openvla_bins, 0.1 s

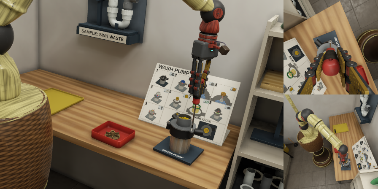R 210 -22 1140, -11 93 35, -77 14 -62, 30. Base. Camera 666, 11 -93 -36

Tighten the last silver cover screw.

128 128 128 133 88 112 41 128 128 128
